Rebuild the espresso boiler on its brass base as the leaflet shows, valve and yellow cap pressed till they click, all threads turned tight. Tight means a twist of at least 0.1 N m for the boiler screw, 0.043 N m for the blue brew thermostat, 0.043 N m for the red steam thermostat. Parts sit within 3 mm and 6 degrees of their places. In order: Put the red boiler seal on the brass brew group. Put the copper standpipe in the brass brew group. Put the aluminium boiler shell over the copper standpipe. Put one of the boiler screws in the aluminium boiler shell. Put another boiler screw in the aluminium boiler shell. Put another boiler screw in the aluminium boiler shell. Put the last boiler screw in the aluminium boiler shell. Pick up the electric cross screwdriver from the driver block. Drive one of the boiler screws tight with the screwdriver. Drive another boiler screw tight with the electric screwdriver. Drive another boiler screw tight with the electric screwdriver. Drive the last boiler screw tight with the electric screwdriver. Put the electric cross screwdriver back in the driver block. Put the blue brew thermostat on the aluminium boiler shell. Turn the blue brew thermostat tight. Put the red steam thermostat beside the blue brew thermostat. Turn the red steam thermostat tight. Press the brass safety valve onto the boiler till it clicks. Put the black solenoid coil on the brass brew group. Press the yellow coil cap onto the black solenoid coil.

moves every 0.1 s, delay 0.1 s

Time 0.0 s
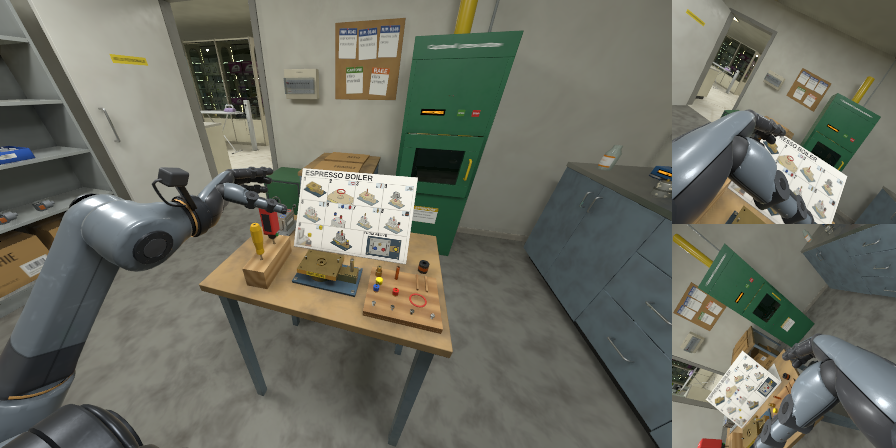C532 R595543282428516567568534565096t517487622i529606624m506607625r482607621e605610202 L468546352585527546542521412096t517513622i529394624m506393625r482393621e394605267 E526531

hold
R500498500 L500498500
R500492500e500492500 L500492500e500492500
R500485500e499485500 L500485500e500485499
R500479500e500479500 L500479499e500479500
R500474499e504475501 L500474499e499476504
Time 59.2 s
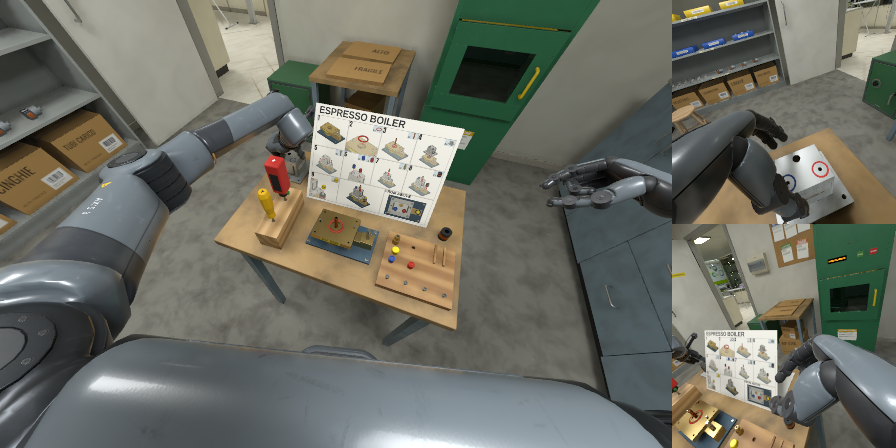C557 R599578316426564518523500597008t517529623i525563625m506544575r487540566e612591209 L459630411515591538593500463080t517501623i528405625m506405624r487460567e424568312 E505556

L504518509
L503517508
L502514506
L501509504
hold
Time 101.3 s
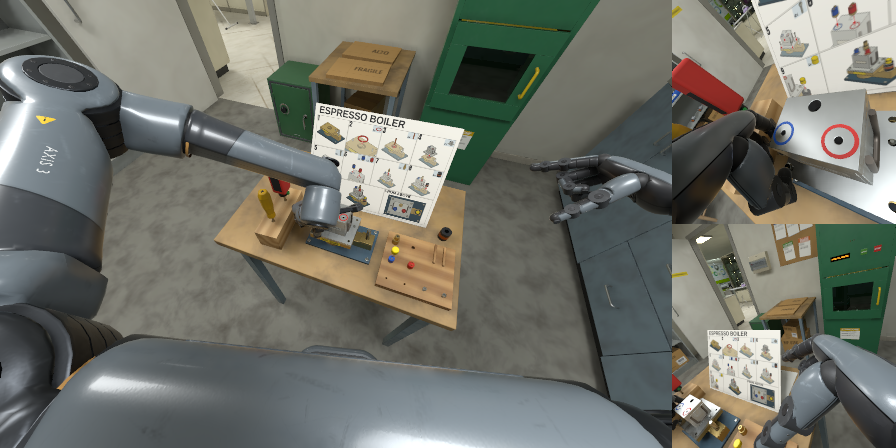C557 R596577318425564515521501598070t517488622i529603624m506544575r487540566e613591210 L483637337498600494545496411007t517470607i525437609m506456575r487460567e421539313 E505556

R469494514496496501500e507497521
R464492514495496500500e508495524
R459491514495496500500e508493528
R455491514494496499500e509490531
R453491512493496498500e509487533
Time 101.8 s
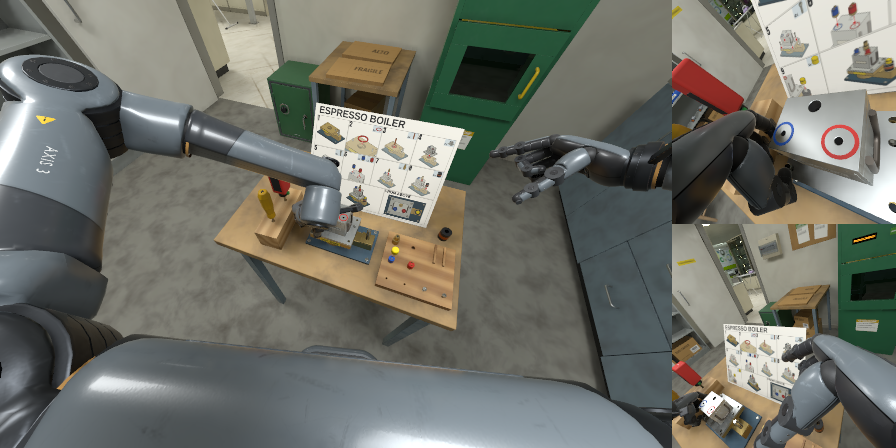C557 R577574325423564504514510599070t517488622i529604624m506544575r487540566e617589223 L483637337498600494545496411007t517470607i525437609m506456575r487460567e421539313 E505556

R451492510493497496500e509484534
R451493507493499495500e508481534
R453494504493501494500e507477534
R456496501494503492500e506474532
R461498500495505491500e505469530
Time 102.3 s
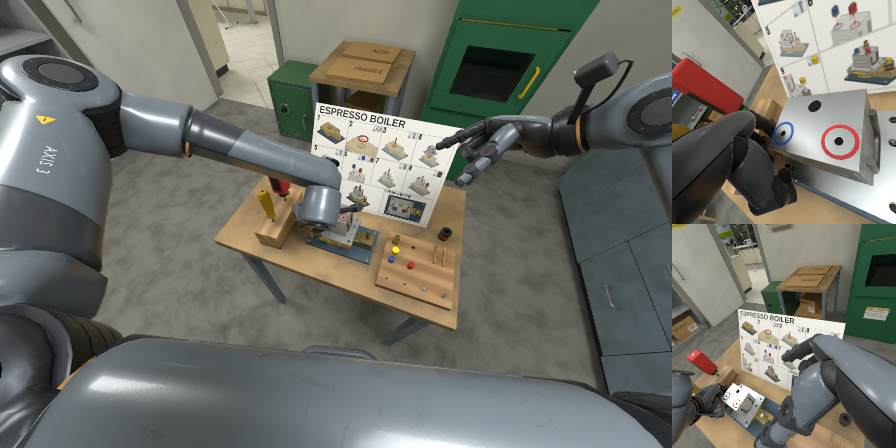C557 R551570329430571492513523596070t517488622i529604624m506544575r487540566e621579242 L483637337498600494545496411007t517470607i525437609m506456575r487460567e421539313 E505556

R468500499496507491500e504466526
R475501499497510491500e503464522
R481502499498512491500e501461520
R488502499500514491500e501462515
R496501500503516491500e499461510
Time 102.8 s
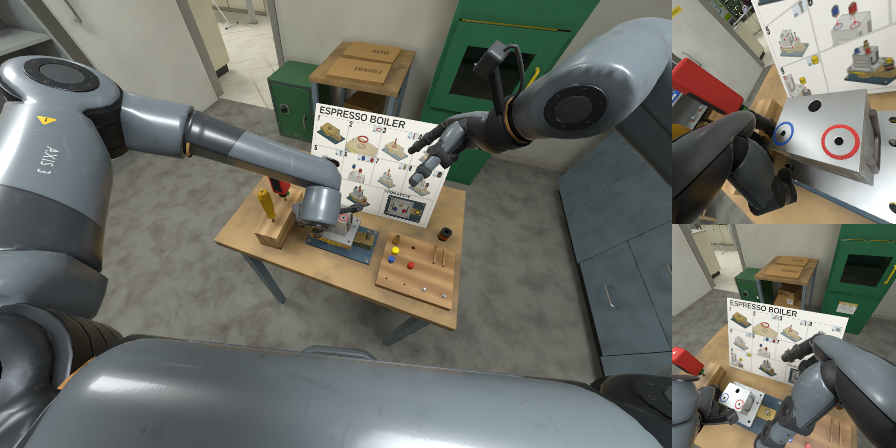C557 R537571329442582499534525591070t517488622i529604624m506544575r487540566e623560256 L483637337498600494545496411007t517470607i525437609m506456575r487460567e421539313 E505556

R502500502504517493500e499461504
R507498503505517495500e499465500
R512496503507518496500e497466497 L500500499
R515494503508518497500e497468494
R516492503508517498500e498472492
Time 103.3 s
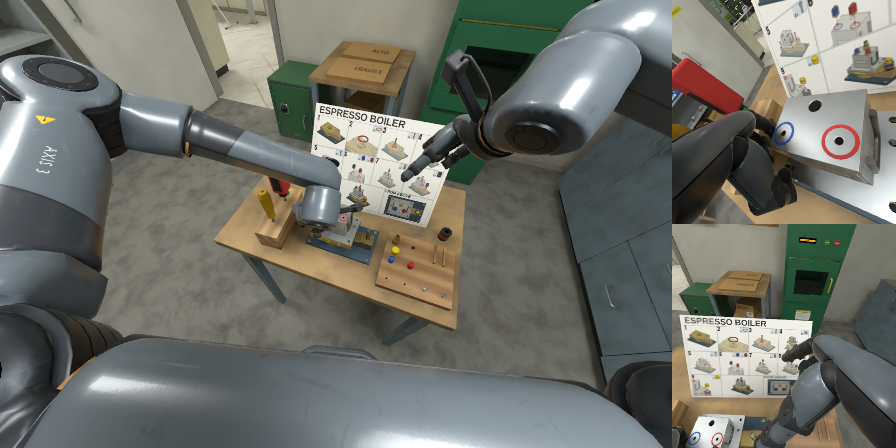C557 R540571331456586524564512576070t517488622i529604624m506544575r487540566e623540258 L483637337498600494545496411007t517470607i525437609m506456575r487460567e421539313 E505556

R517491503509516500500e498478490
R518490503509516501500e498481490
R517489502509515502500e498483490
R516489501509513502500e499485489
R514491500508511502500e499489490
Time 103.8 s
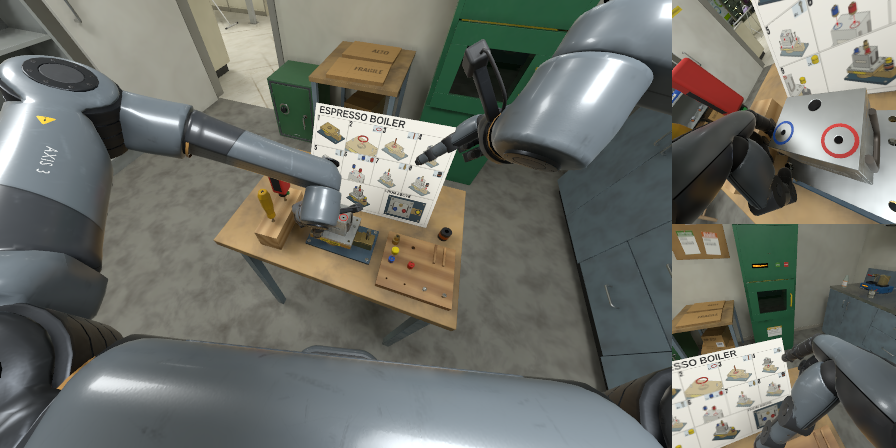C557 R550565334466579550584502555070t517488622i529604624m506544575r487540566e622527252 L483637337498600494545496411007t517470607i525437609m506456575r487460567e421539313 E505556

R512492500506509502500e499492492
R510493500505507502500e500494492
R508494500505506502500e500495493
R505496500503504502500
R503497500502502501500
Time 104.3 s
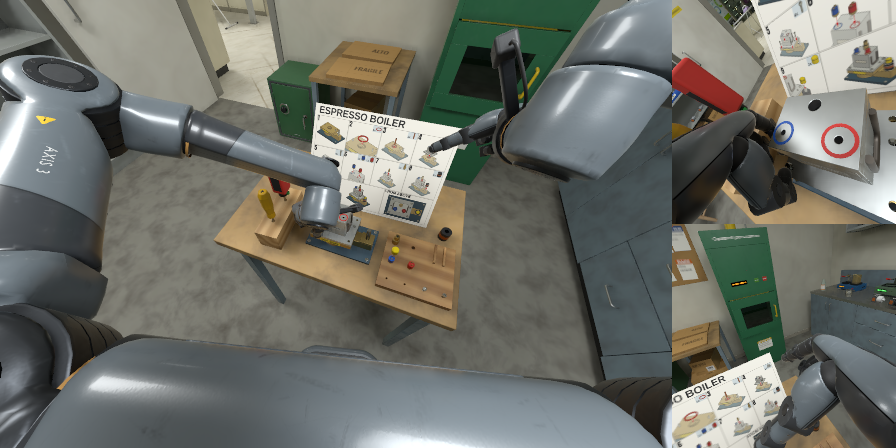C557 R556561334471571564591500542070t517488622i529604624m506544575r487540566e621523247 L483637337498600494545496411007t517470607i525437609m506456575r487460567e421538313 E505556

hold
hold
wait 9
R501502501t500503501i500499500 L499498500
R504510507498497499500t500512502i500494501 L496487501
R507519516497493498500t500516500i499489501 L493474502
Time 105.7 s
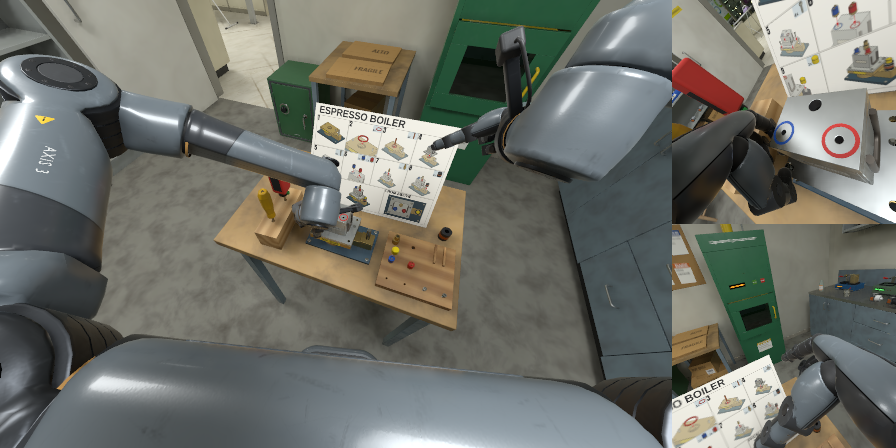C557 R556561334471571565591500541069t517488622i529603625m506544575r487540566e621523246 L483636337498600494545496411007t517470607i525437609m506456575r487460567e421538313 E505556

R511529525495488498500t500515496i499491499 L492461501
R514537531493484496500t500511491 L494451500
R516543535492480494500t500511485i500495493 L497443501
R517546536492477493500t500511488i500491487 L499441501500499501500
R518551528492475492500t500511492i499489485 L500444501500494500500
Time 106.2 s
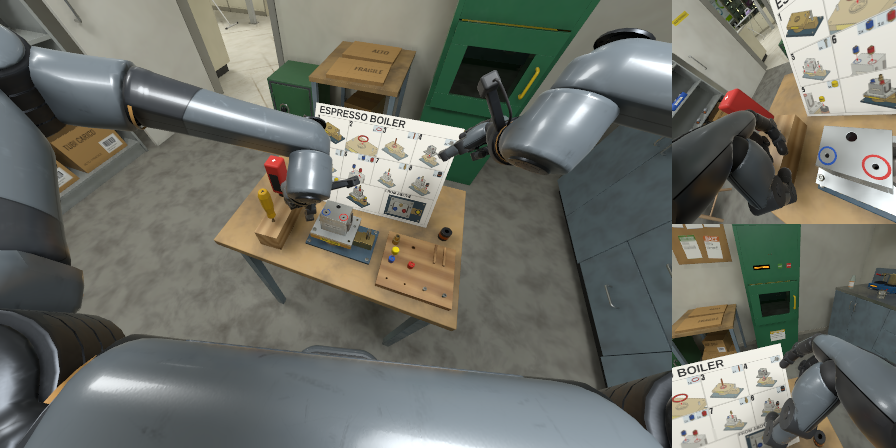C557 R562578348462579548578500562040t517510615i527588624m506544575r487540566e623527248 L479614337498600494545496411007t517470607i525437609m506456575r487460567e412526306 E505556

R516553513492474491500t500511498i499490490 L500451501500488499500
R510545486493473489500t500511499i499489495 L499463500502479498500e506485497
R505537462494472488500t500504500i499490499 L499474500503471497500e512489502
R502530449496471487500i500495500 L498480499504467497500
R500527445497471487500t500498500i500495500 L496482498504466498500
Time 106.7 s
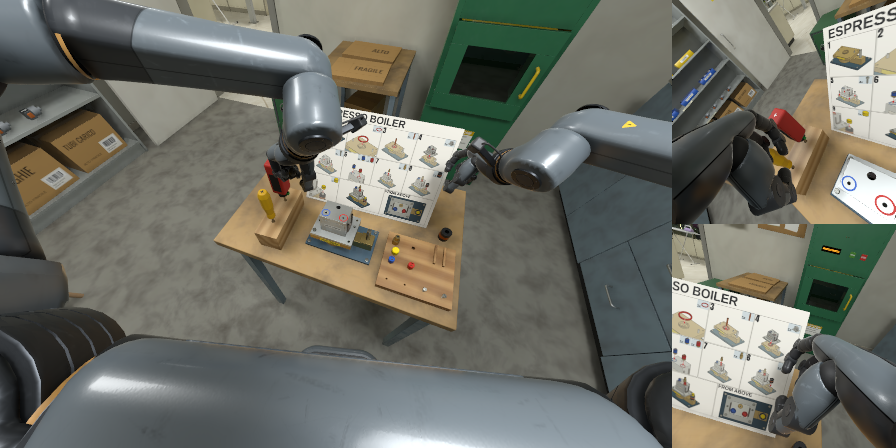C557 R569604347463592515539500592015t517526608i526570609m506544575r487540566e624532246 L479591337503600498570496428007t517470607i525437609m506456575r487460567e412516302 E505556

R499527445498472487500t500499500i500496500 L494484499504467498500e512491502
R498528444498472487500t500502500 L493486500505467499500e515482498
R498527443499474488500t500504500 L492488500505467500500e515480496
R498527444501476489500t500502499i500498499 L491489499505467500500e515480495
R498526448502479491500t500501500i500500499 L490491499505467500500e514480494
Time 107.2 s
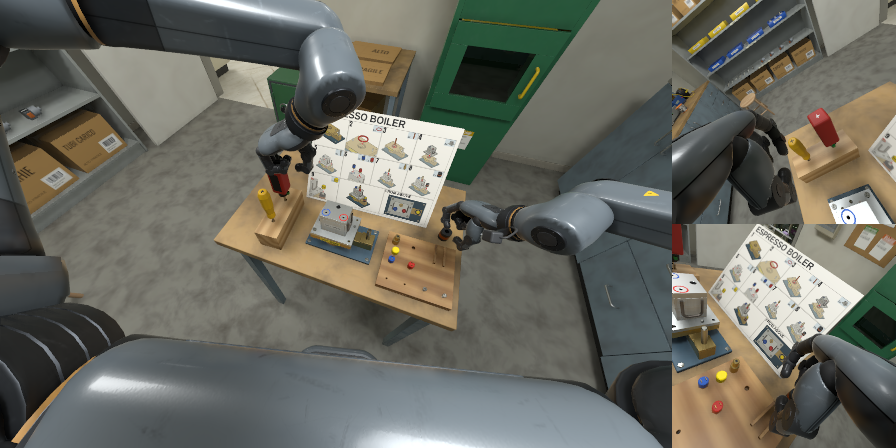C557 R569619316485599498487500599012t517526608i526565609m506544575r487540566e624528230 L476582337505599510599497484007t517470607i525437609m506456575r487460567e419510302 E505556

R499525453502482492500i500499500 L489492499505466501500e512486496
R499523462502487494500t500503499i500496499m500500498r500500498 L488495500505467502500e511490497
R499522472501490496500t500501500i500499500m500500499r500500501 L488496501504467503500e508494499
R499520485i500502500m500500501r500500501 L488497501504467503500e504500502
R499517495i500503501m500500501 L489499501504467503500e501505503
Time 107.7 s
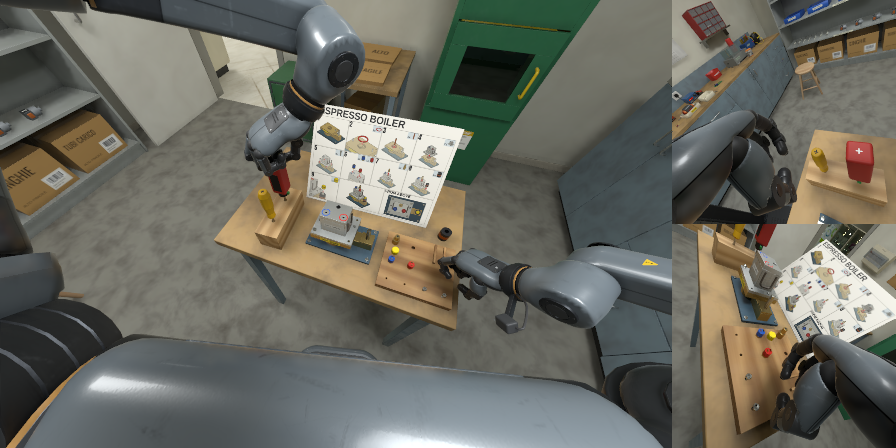C557 R570633293499600500458499591008t517528607i525562608m506544574r487540565e622525222 L469578338493598520589497546007t517470607i525437609m506456575r487460567e425503300 E505556

R499509500m500500501 L489500501503467504500e500506504
R499503500 L488500501503467505500
L488500501503468505500
L488500501502468505500
L488500501501467505500
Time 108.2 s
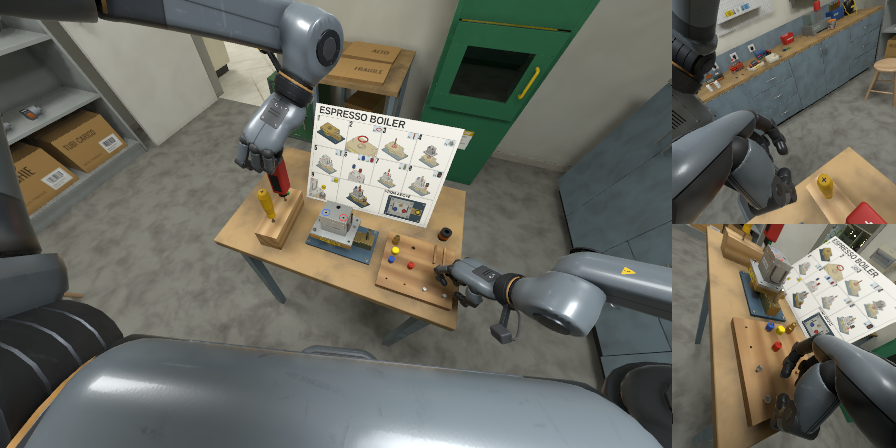C557 R569637292500600500457500590010t517528608i526565609m506544575r487540567e623527225 L462578338474595516545497589007t517470607i525437609m506456575r487460567e425506302 E505556

L488500502501467505500
L488500502500467505500
L488500502499467505500
L488501503499467505500
L487501503498467505500
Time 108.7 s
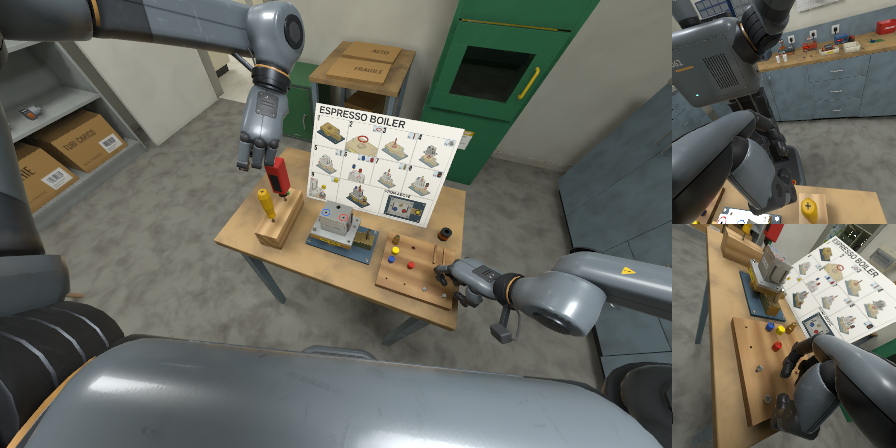C557 R569637292500600500457500590010t517528608i526565609m506544575r487540567e623527225 L455577338461592496483498599007t517470607i525437609m506456575r487460567e420511303 E505556

L487500502497467505500
L486500502497467505500
L486500502497467504500
L485501502496467503500e475511489
L485500502496467503500e472515488
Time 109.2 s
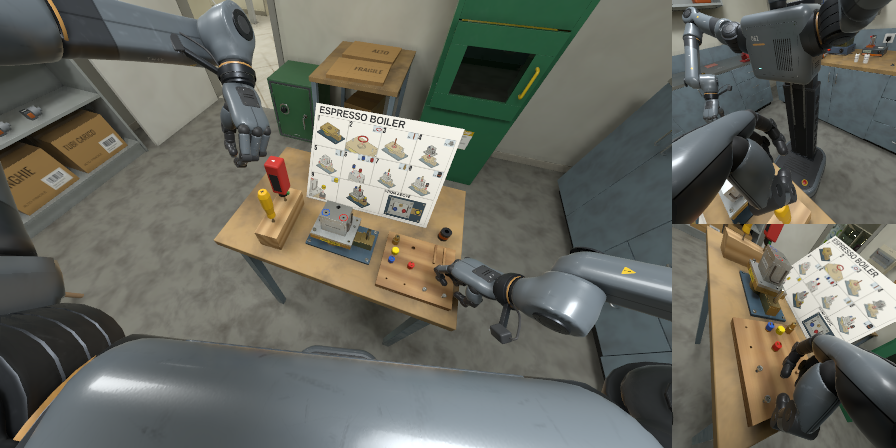C557 R569637292500600500457500590010t517528608i526565609m506544575r487540567e623527224 L448578338465588467428497569007t517470607i525437609m506456575r487460567e411515301 E505556

L485500502495467502500e471514484
L484500501495467501500
L484500501495467501500
L484500500495467501500e472510474
L483500500495467500500
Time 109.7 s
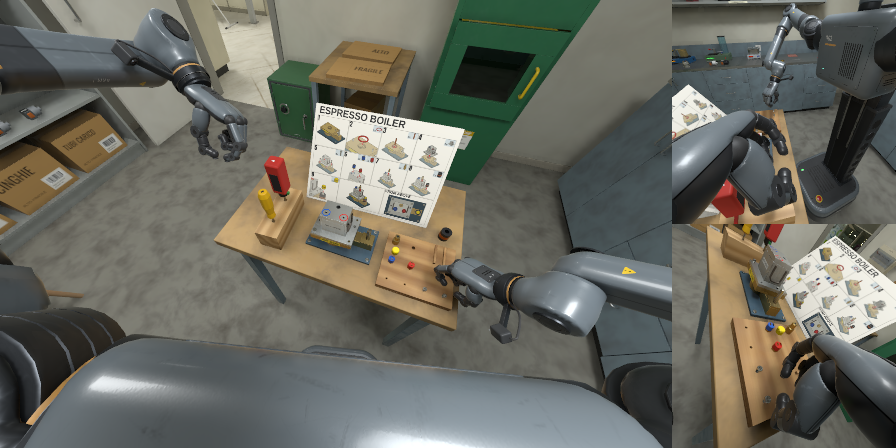C557 R569637292500600500457500590010t517528608i526565609m506544575r487540567e623527224 L441577338491583444401498513007t517470607i525437609m506456575r487460567e396521291 E505556

L482500500495467499500
L483500499495467498500
L483501499496467498500
L482500498496467497500
L481500497496467496500
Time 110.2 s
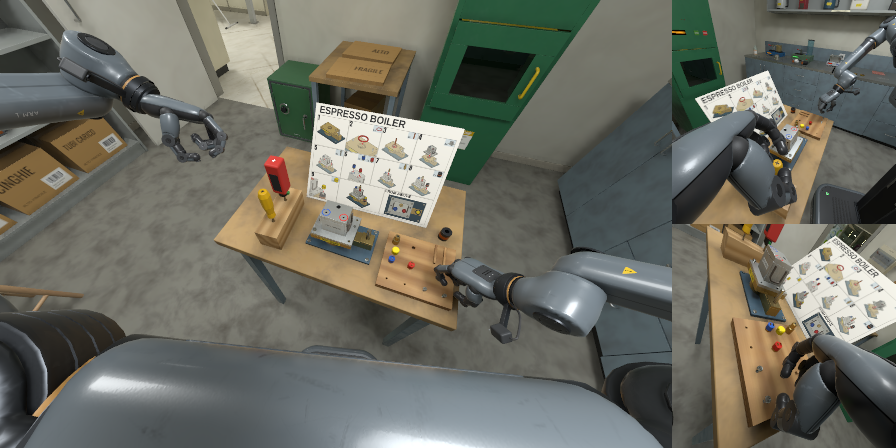C557 R569637292500600500457500590010t517528608i526565609m506544575r487540567e623527224 L433577338530577443413499452007t517470607i525437609m506456575r487460567e382525272 E505556

L481501497497467496500
L481501497497467496500
L480500497498467496500
L480500497499467495500
L480500496499468495500
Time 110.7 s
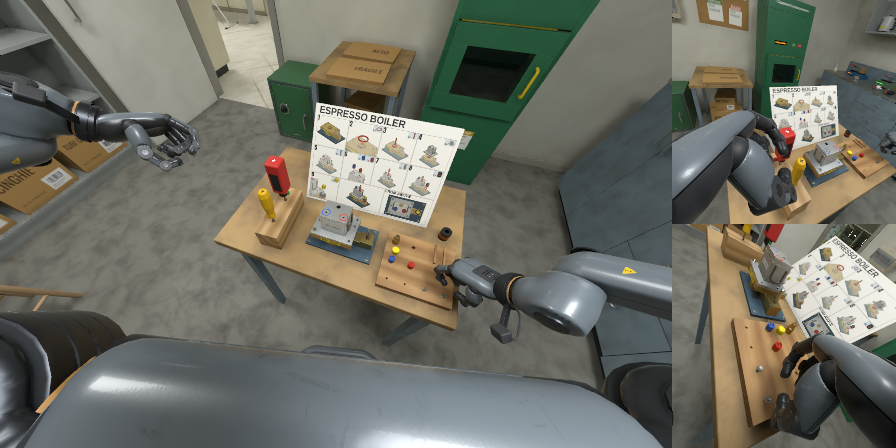C557 R569637292500600500457500590010t517528608i526565609m506544575r487540567e623527224 L424578338565570470458500409007t517470607i525437609m506456575r487460567e375530245 E505556

L482500496499471496500e507499458
L484501497500476496500e508494467
L491501498500486498500e506495482
L497500500
hold
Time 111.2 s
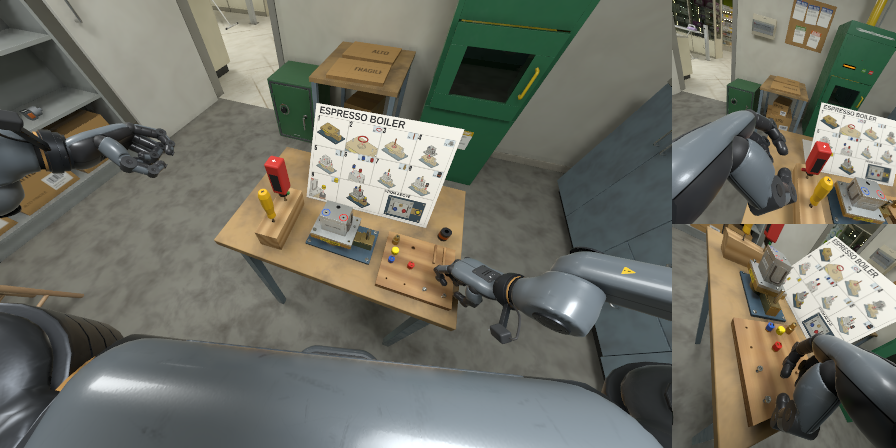C557 R569637292500600500457500590010t517528608i526565609m506544575r487540567e623527225 L416577338576564504504500400007t517470607i525437609m506456575r487460567e378530226 E505556

hold
R501507500500499499500
R502515501
R502519501
R501518501
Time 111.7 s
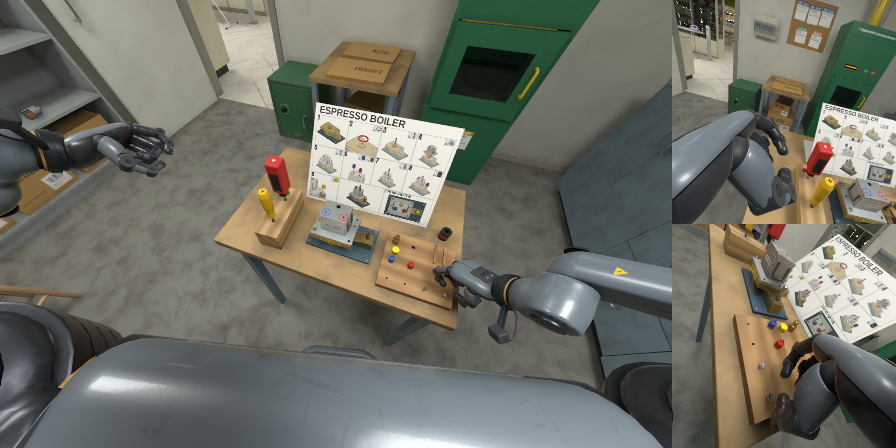C557 R570640292500600500456500590010t517528608i526565609m506544575r487540567e624529227 L415577338576565504505500400007t517470607i525437609m506456575r487460567e378530226 E505556

R500515500
R500512500
R500506500
hold
hold
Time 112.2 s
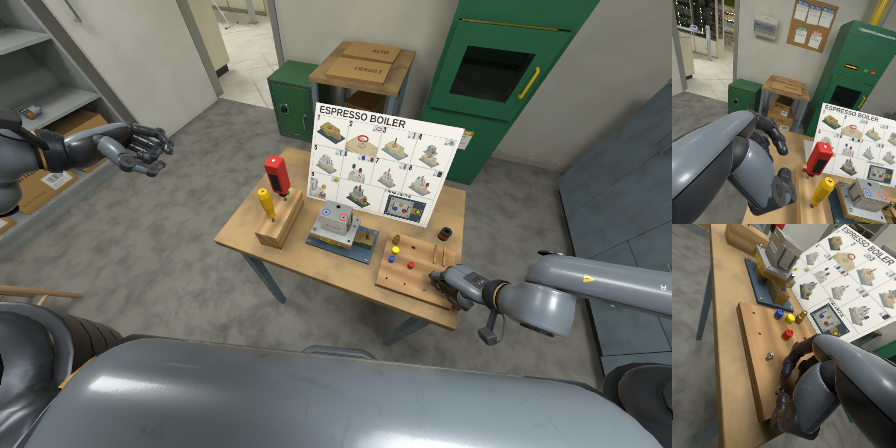C557 R570648293500600500457500590010t517528608i526565609m506544575r487540567e626533233 L415577338576565504504500400007t517470607i525437609m506456575r487460567e378530225 E505556

Rt500503500i500497500
Rt500505500i500495500
hold
Ri500495500
Ri500495500
Rt500501500i500495500
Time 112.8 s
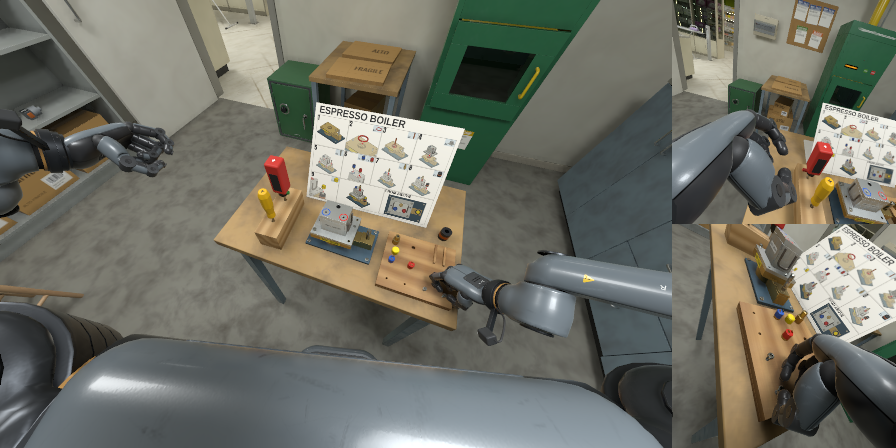C557 R570647292500600500457500590003t517533608i525560609m506544575r487540567e625533233 L415577338576565504504500400007t517470607i525437609m506456575r487460567e378530225 E505556

Rt500502500i500495500
Rt500504500i500495500
Rt500501500i500495500
Rt500502499i500498498m500500499r500500499
R501501500t501504497i500496496m500500497r500500497
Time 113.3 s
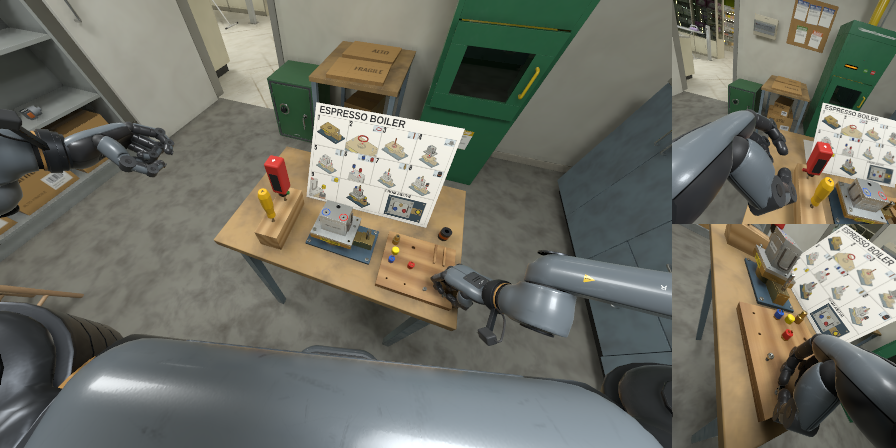C557 R570647293500600500457500590000t517534608i525554610m506544575r487540567e625533233 L415577338576565504504500400007t517470607i525437609m506456575r487460567e378530225 E505556

Rt501507496i500495495
Rm500500497r500500497
Rt501507497m500500497r500500497
Rm500500497r500500497
Rm500500497r500500497
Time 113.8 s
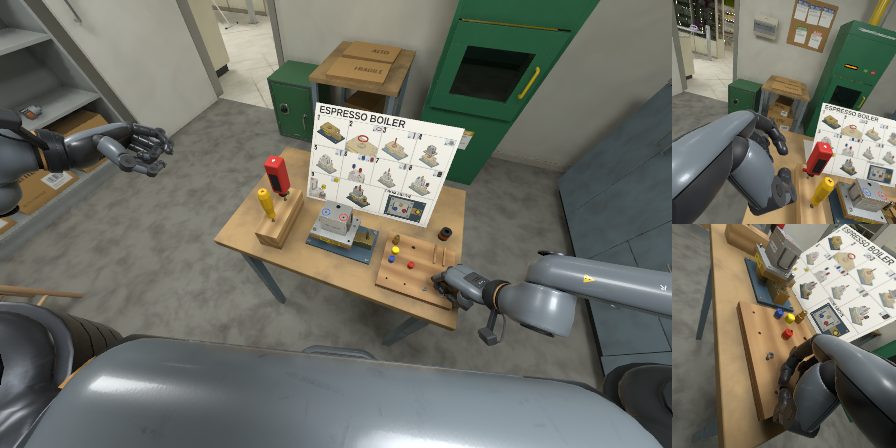C557 R570648292501600500457500590000t517533607i525554609m506544571r487540563e625533233 L415577338576565504504500400007t517470607i525437609m506456575r487460567e378530225 E505556

hold
Rm500500497r500500497
hold
hold
Rm500500497r500501499
hold
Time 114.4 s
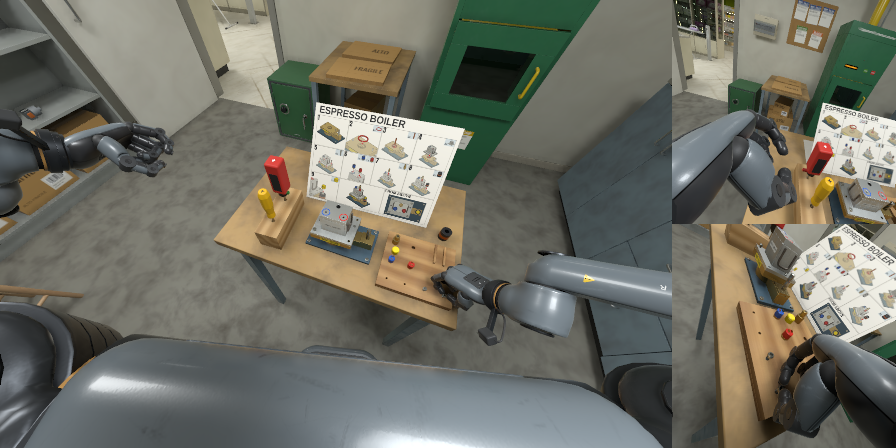C557 R570648292501600500457500590000t517533607i525554609m506544566r487540558e625533233 L415577338576565504504500400007t517470607i525437609m506456575r487460567e378530225 E505556

Re501503497
Rm500501499r500501499
hold
Re501503496
hold
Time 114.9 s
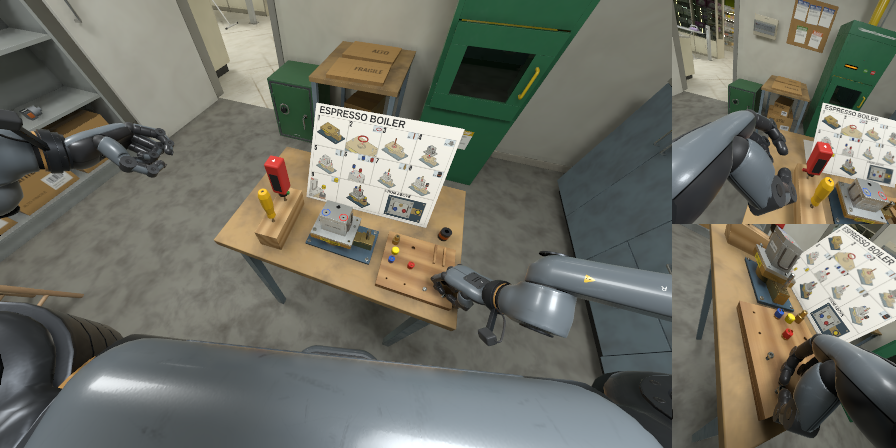C557 R570648292501600500457500590000t517533608i525554609m506545563r487542557e626534232 L415578338576565504504500400007t517470607i525437609m506456575r487460567e378530226 E505556

hold
Re500504496
hold
hold
Re501504495
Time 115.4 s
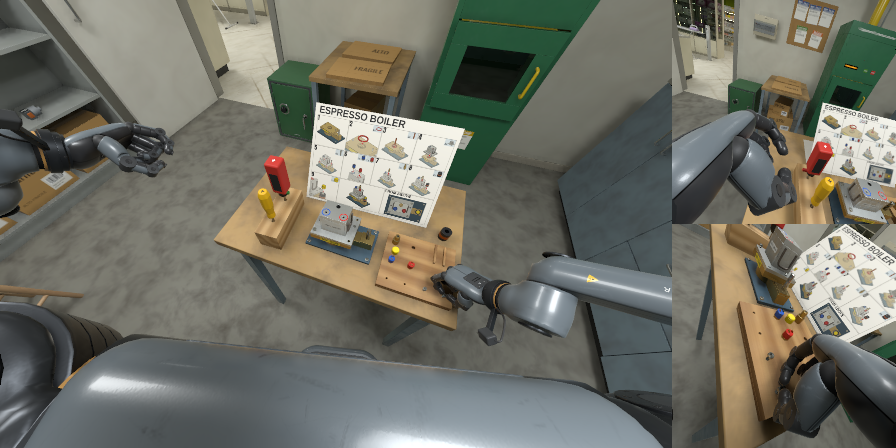C557 R570647292500600500457501590000t517534607i525554608m506545563r487542557e626535230 L416577338576565504504500400007t517470607i525437609m506456575r487460567e378530225 E505556

hold
R500491500
R500479501
R500468500
R500462500e478447505
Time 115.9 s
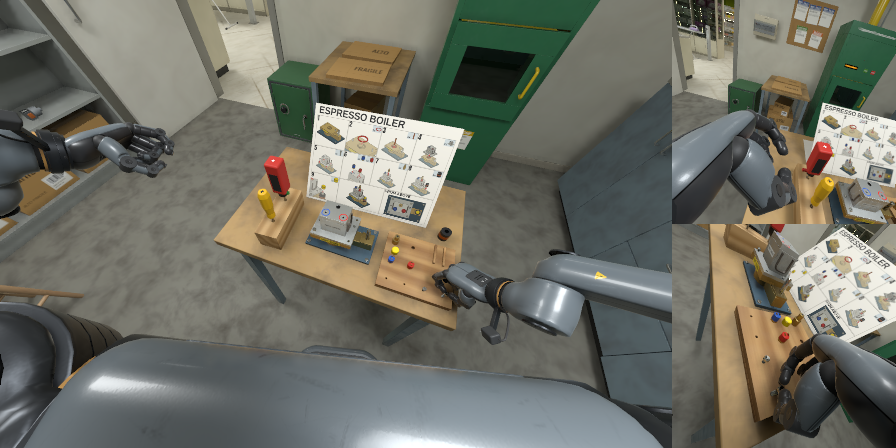C557 R570643293500600500457500590000t517534608i525554608m506545563r487542557e624531229 L415578338576565504504500400007t517470607i525437609m506456575r487460567e378530226 E505556

R500464500
R499470499
R500482500
hold
R501500499
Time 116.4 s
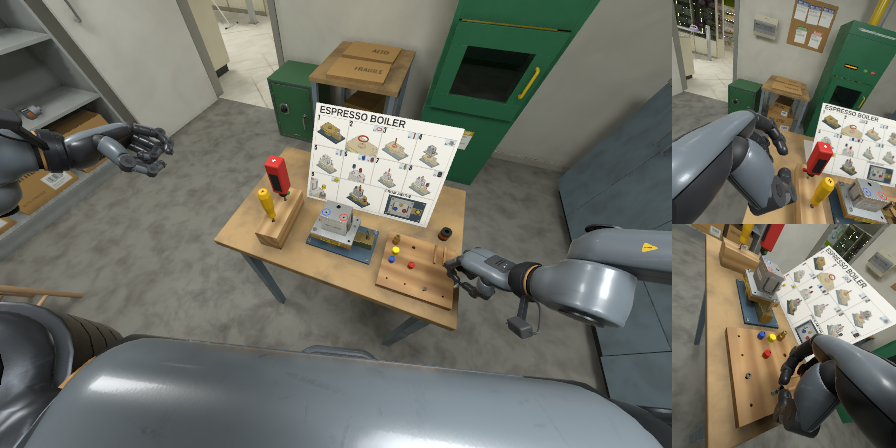C557 R570626293501600500456500590000t517534608i525554608m506545563r487542557e612507232 L416577338576565504504500400007t517470607i525437609m506456575r487460567e378530225 E505556

hold
R500500501
R495499509
R491498519500501500500
R490499523500502500500
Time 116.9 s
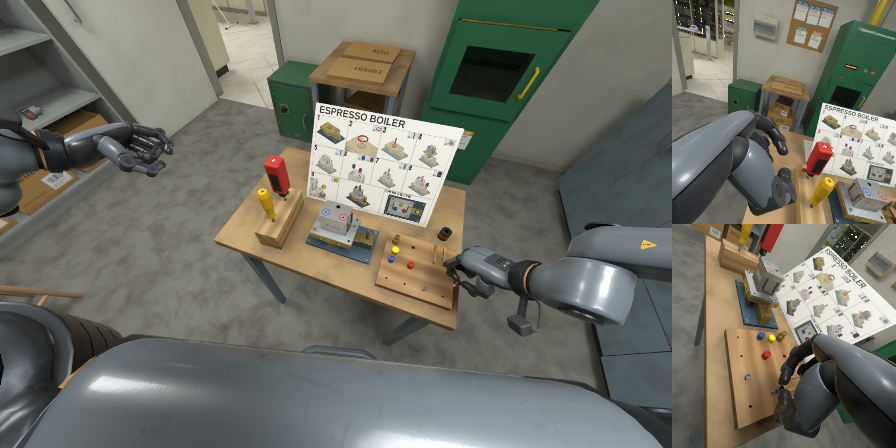C557 R569626294500600500456500590000t517534608i525554608m506545563r487542557e612507233 L415577338576565504504500400007t517470607i525437609m506456575r487460567e378530226 E505556

R489499521500502500500e517526501
R488499519501502500500e526543490
R491498518501503500500e532567476
R493498519501503500500e530588470
R486498522501503500500t502508497i499494498r500501500
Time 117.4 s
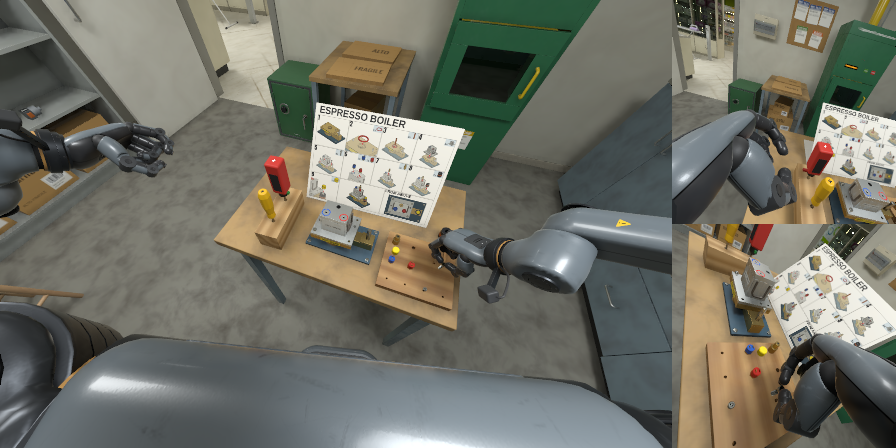C557 R563626305501600500460500592000t517534608i525554608m506545563r487542557e623527231 L415578338576565504504500400007t517470607i525437609m506456575r487460567e378530225 E505556

R474499527500503500500
R470499531500504500500
R465499534500505500500
R458498537501507500500
R453498540501508500500
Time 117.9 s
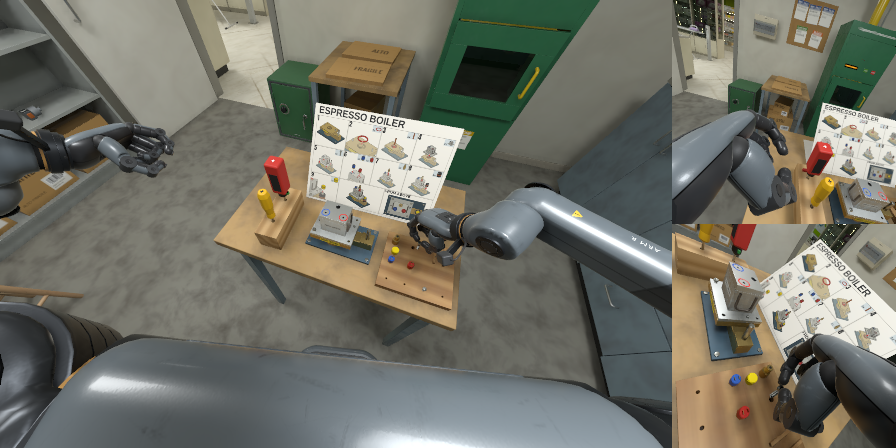C557 R551625320500600499468501595000t517535608i525555610m506545563r486543557e625570237 L415578338576565504505500400007t517470607i525437609m506456575r487460567e378530225 E505556

R452498540501508500500
R454499538501507500500e460529553
R458501534501505500500e461521544
R465506526501504500500e467514533
R471510518501504500500e473510523
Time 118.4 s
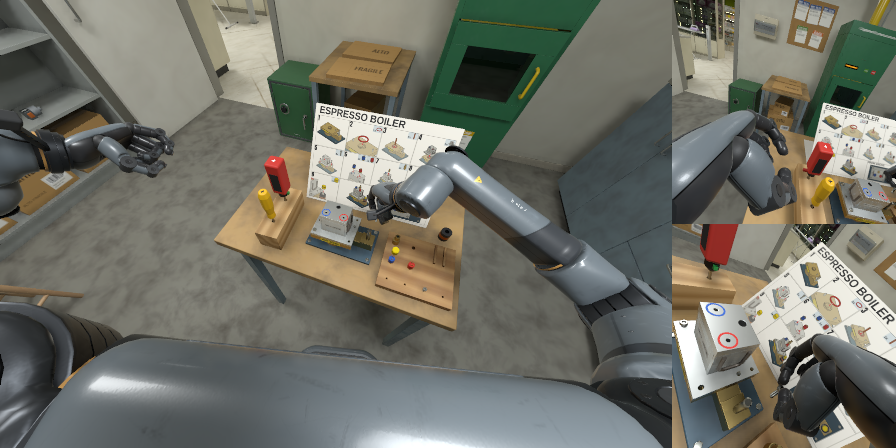C557 R526625341500600500480500598000t517535608i525555610m506545563r486543557e605590268 L415578338576565504505500400007t517470607i525437609m506456575r487460567e378530225 E505556

R480513509e482508512
R489514502e491507502
R495510499t502506497i500493495
hold
hold
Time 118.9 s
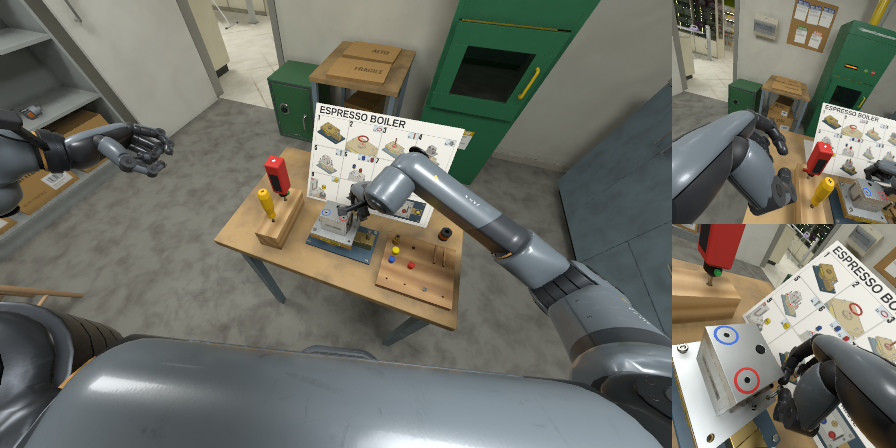C557 R516631346500600500484500599000t517535608i525555610m506545563r486543557e596594274 L415578338576565504504500400007t517470607i525437609m506456575r487460567e378530225 E505556

hold
R501500500502500496500
R501501499504500492500e499491509
R500501499505500490500e500485515
R501500500505500491500e500484515
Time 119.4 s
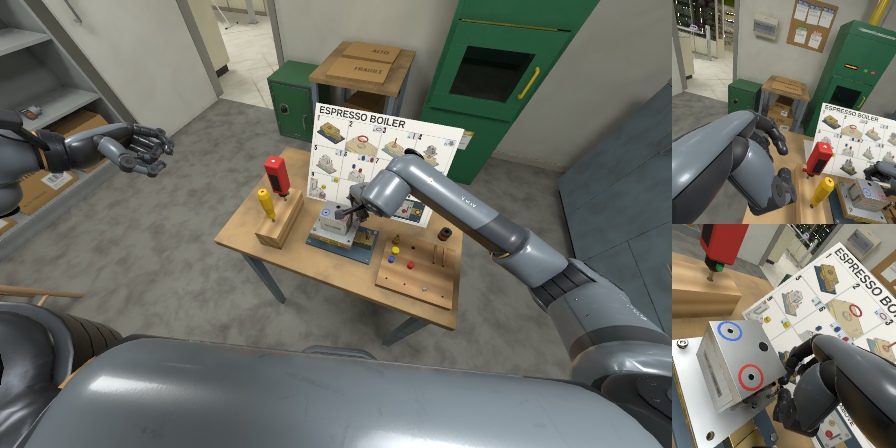C557 R516631346506600503483498599000t517534608i525554610m506545563r486543557e596592276 L415578338576565504504500400007t517470607i525437609m506456575r487460567e378530225 E505556

R501500500503500494500
hold
hold
hold
R500501500499500503500
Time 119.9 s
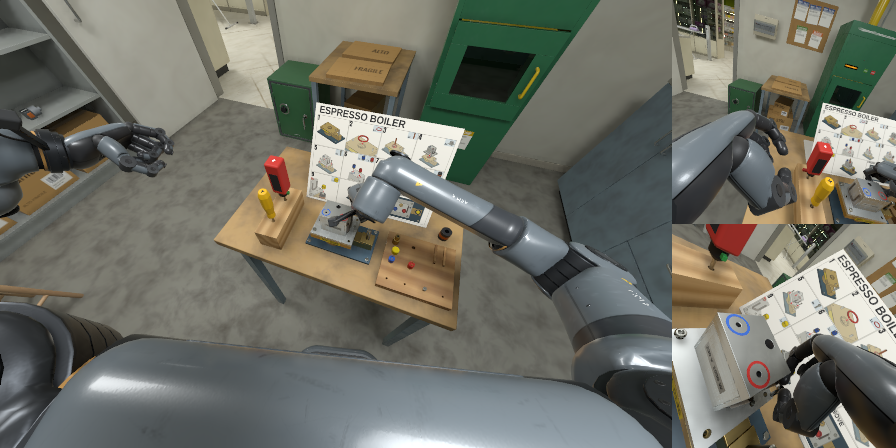C557 R517631346515599508483495598000t517534608i525554610m506545563r486543557e596588280 L415577338576565504504500400007t517470607i525437609m506456575r487460567e378530225 E505556

R500503500498500507500
R501505500498500509500
R501504500499500507500
R500503500
R500502500
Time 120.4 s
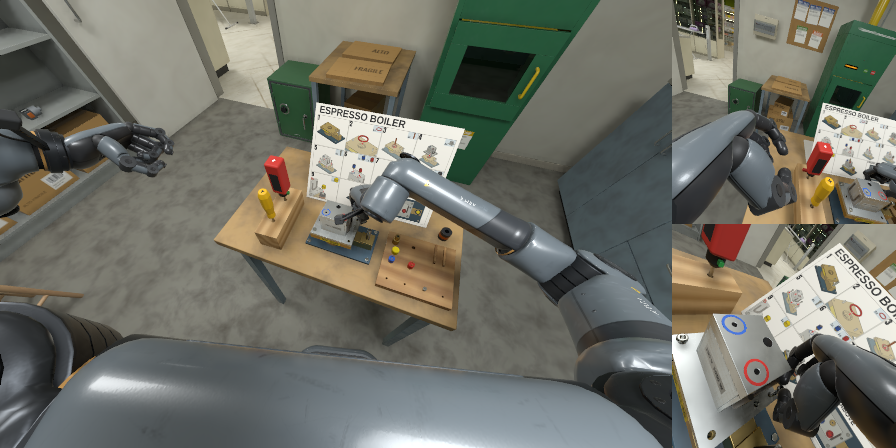C557 R516633346505600505483495599000t517534608i525554610m506545563r486543557e598589277 L415577338576565504504500400007t517470607i525437609m506456575r487460567e378530225 E505556

R500502500
R500502500
hold
R500501500
R500502500
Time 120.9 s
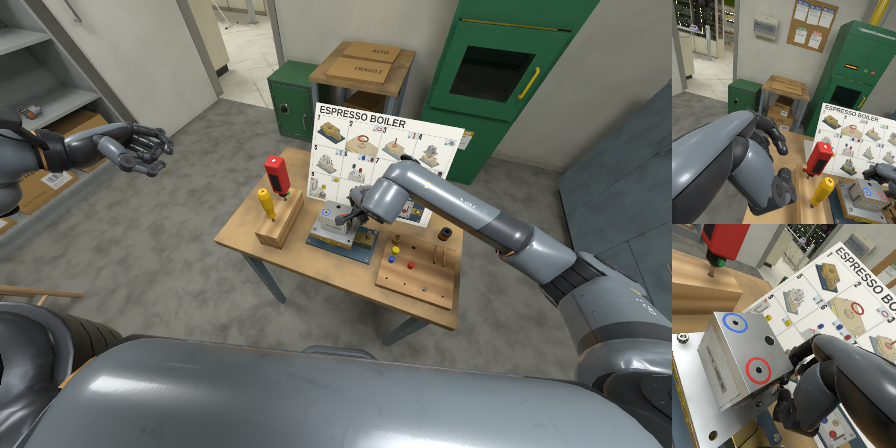C557 R516634346504600506484495599000t517534608i525554610m506545563r486543557e598590276 L415577338576565504504500400007t517470607i525437609m506456575r487460567e378530225 E505556

R500504500
R500505499
R500506499
R500505500
hold
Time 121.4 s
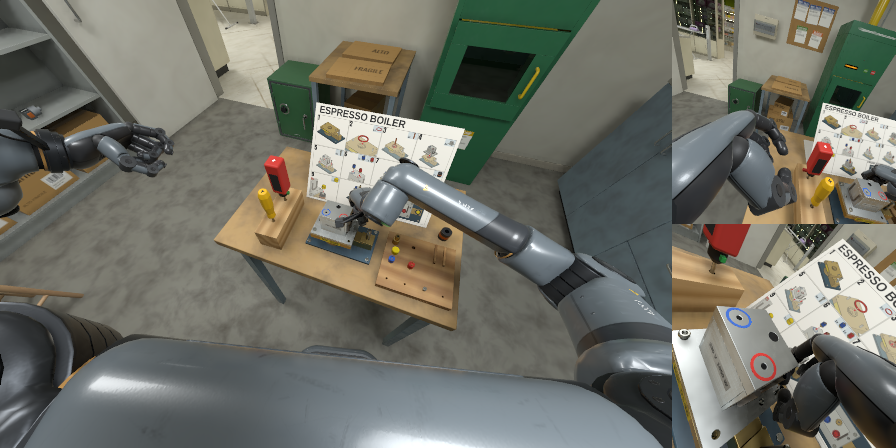C557 R516636346504600506484495599000t517534608i525554610m506545563r486543557e598590276 L415577338576565504504500400007t517470607i525437609m506456575r487460567e378530225 E505556

hold
R500500499t501506498
Rt501503499i500497498
Rt500499500i500501500
hold
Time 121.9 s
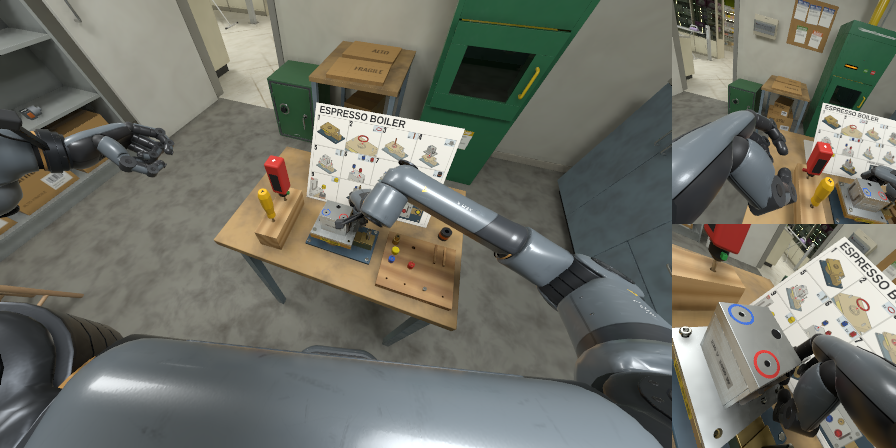C557 R516637346504600506484495599000t517534608i525554609m506545563r486543557e598590276 L415577338576565504504500400007t517470607i525437609m506456575r487460567e378530225 E505556

Rt500498499i500503500
Rt500497500i500504500m500500501r500500501
Rt500495500i501508500m500499505r500499505
Rt500497500m500500506
Rt500499500m500500506r500499505
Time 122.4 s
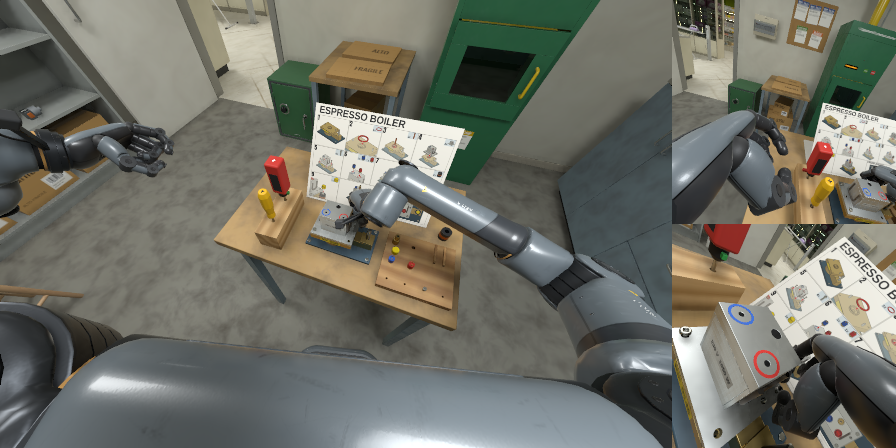C557 R516637346504600506484495599004t517531608i525559609m506545565r487542558e598590276 L415577338576565504504500400007t517470607i525437609m506456575r487460567e378530225 E505556

Ri500501500m500500506r500499505
Rm500500505
Rm500499504r500499503
Rm500500502
hold
